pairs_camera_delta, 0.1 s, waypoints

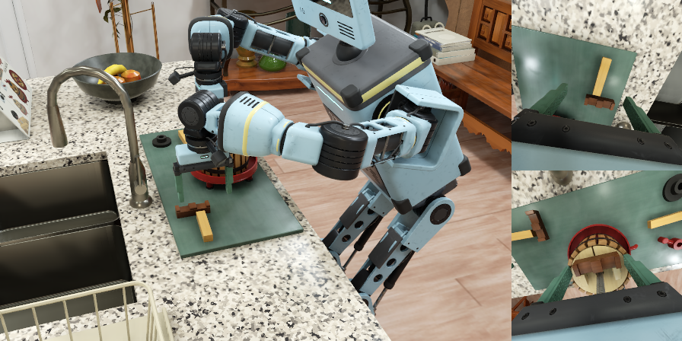R -118 -121 1447, 0 86 51, -32 -49 81, 94. L -117 49 1277, 1 85 52, -96 16 -24, 102. Base. Camera 814, 0 -86 -52

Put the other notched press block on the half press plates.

R: position x=-1 y=-19 z=-9 rotation rx=+0.0 ry=+7.7 rz=+4.6 | L: position x=-3 y=-2 z=+5 | base forward=+0 left=+0 turn_left=+0.0
